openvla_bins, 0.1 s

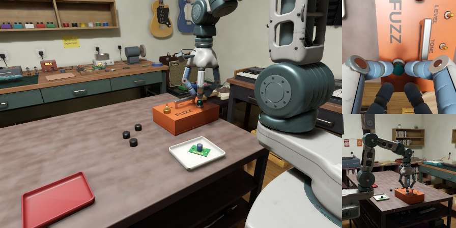R 109 -81 720, 0 90 44, 17 -43 88, 31, tips 0 -25 158, 25 0 157, 0 25 158, -25 0 158. Base. Camera 1222, -3 -91 -41

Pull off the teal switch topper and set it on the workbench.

128 134 131 128 128 128 48 128 128 128 128 128 128 128 128 128 128 128 128 128 128 128
